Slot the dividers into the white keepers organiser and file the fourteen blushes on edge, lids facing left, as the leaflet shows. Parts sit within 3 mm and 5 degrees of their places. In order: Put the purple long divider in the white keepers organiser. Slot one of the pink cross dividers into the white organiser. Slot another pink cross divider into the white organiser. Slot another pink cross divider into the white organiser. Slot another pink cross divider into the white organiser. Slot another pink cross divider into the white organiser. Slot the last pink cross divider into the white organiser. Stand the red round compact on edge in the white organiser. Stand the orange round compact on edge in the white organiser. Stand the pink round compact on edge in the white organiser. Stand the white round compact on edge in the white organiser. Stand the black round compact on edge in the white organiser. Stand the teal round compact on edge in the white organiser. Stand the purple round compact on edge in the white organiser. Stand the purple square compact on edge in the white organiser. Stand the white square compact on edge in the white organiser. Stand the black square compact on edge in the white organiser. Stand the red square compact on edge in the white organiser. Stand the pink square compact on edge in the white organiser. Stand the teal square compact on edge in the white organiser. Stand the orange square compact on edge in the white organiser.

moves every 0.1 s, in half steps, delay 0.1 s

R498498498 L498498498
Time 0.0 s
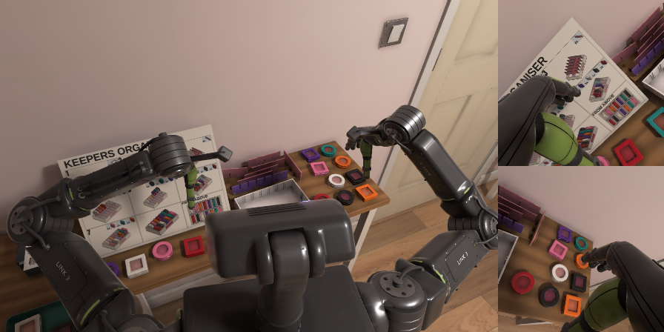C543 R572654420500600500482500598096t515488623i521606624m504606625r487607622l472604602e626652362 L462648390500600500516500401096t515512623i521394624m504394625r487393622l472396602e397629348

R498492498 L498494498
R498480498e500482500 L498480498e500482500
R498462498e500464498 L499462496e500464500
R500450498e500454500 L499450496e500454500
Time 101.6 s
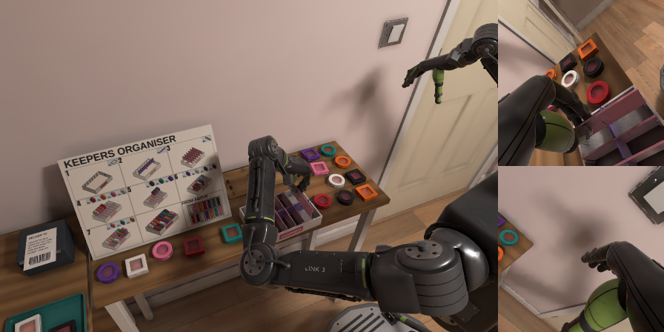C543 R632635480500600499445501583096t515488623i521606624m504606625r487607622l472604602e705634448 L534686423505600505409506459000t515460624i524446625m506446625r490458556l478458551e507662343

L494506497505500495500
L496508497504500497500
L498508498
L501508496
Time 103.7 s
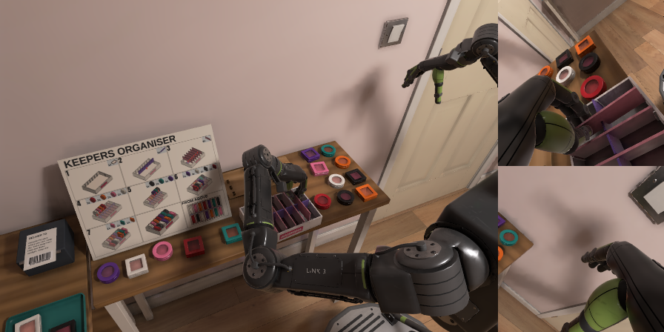C543 R632635480500600499445501583096t515488623i521606624m504606625r487607622l472604602e705634448 L533693423510599502410510459000t515460624i524446625m506447625r490457556l478458551e509665343

L499494496
L499490496
L500484498
L500478498
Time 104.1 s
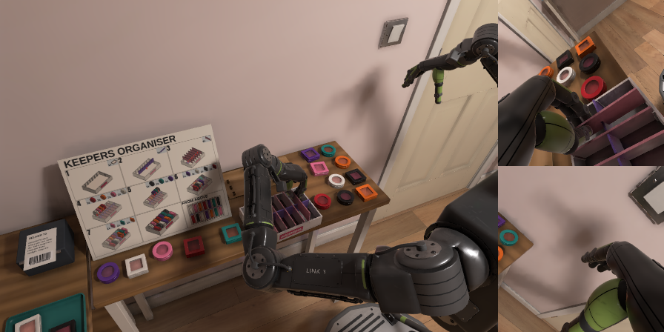C543 R632635480500600499445501583096t515488623i521606624m504606625r487607622l472604602e705634448 L533692423510599502410510459000t515460624i524446625m506447625r490457556l478458551e508665343

L500478498
L500484498
L500490498
hold
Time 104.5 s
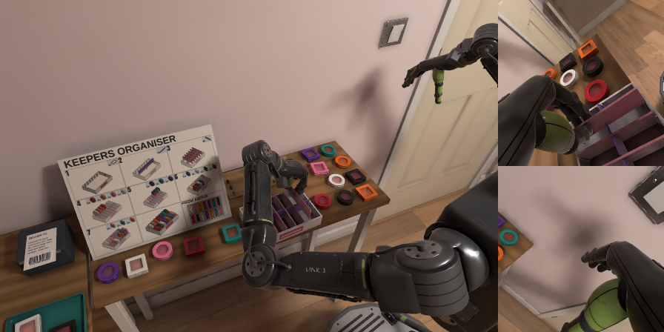C543 R632635480500600499445501583096t515488623i521606624m504606625r487607622l472604602e705634448 L533688423510599502410510458000t515460624i524446625m506447625r490457556l478458551e508664344

hold
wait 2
L501496496502500500500
L501494496506500503500
L499492494507502505500
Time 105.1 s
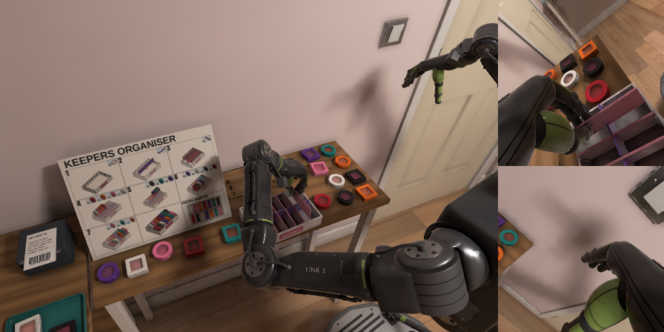C543 R632635480500600499445501583096t515488623i521606624m504606625r487607622l472604602e705634448 L533688423510599503410510459000t515460624i524446625m506447625r490457556l478458551e508663343

L499492494507502505500
L499494494508502503500
L499498496506500503500
L501504496
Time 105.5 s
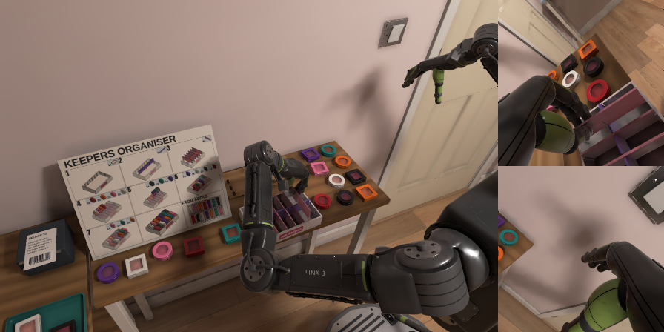C543 R632635480500600499445501583096t515488623i521606624m504606625r487607622l472604602e705634448 L533687422507599509409510460000t515460624i524446625m506447625r490457556l478458551e507664341

L500508498
L500510498
L501508496
L501506496498500498500
